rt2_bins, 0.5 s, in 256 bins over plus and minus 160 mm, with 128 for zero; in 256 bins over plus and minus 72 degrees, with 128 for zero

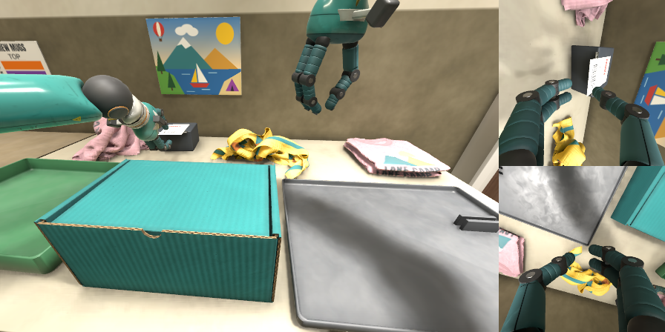R 553 -83 219, 8 1 -100, -43 90 -3, 20, tips 0 -19 145, 12 18 147, -12 18 147. L 714 313 91, 81 11 -57, 56 8 82, 30, tips 0 24 145, 12 -23 147, -12 -23 146. Base. Head 6 29. Camera 198 9 279, 87 9 -48, 10 -100 0

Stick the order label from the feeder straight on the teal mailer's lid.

0 128 128 128 128 128 128 215 128 128 128 128 128 128 128 128 128 161 133 118 128 128 128 213 128 123 128 128 132 128 128 132 128 128 128 128 128 128
